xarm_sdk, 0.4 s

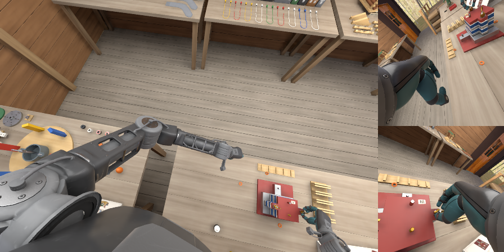R 307 -623 157, 1 1 -100, 94 -33 1, 17, tips 15 31 124, 23 63 125, 6 63 125, -10 40 66. L 411 -165 157, 0 0 -100, -51 86 0, 18, tips 17 -24 107, 17 -70 108, 6 -43 74, -10 -40 66. Base. Camera 208 24 997, 30 15 -94, 44 -90 0
right.set_servo_cartesian([307.0, -623.4, 156.7, 179.6, -0.9, 70.8])
right.set_gripper_position(151)
right.move_thumb(15.2, 31.0, 124.1)
right.move_index(23.4, 62.8, 125.0)
right.move_middle(6.2, 63.3, 125.3)
right.move_ring(-10.0, 40.3, 65.9)
left.set_servo_cartesian([411.0, -165.0, 157.4, 179.9, 0.0, -149.1])
left.set_gripper_position(159)
left.move_thumb(17.4, -23.8, 106.6)
left.move_index(17.2, -70.1, 107.9)
left.move_middle(6.0, -43.4, 74.1)
left.move_ring(-9.8, -40.3, 65.7)
base.move(0.0, 0.0, 0.0)

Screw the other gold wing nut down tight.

right.set_servo_cartesian([308.5, -623.2, 151.8, 179.9, -0.6, 50.6])
right.move_thumb(15.3, 30.8, 124.2)
right.move_middle(6.2, 63.5, 125.3)
right.move_ring(-10.0, 40.2, 66.5)
left.set_servo_cartesian([410.9, -165.1, 157.4, 179.9, 0.0, -149.1])
left.set_gripper_position(158)
left.move_thumb(18.0, -24.0, 107.4)
left.move_index(17.2, -70.1, 107.8)
left.move_middle(6.1, -43.4, 73.6)
left.move_ring(-9.8, -40.1, 65.6)
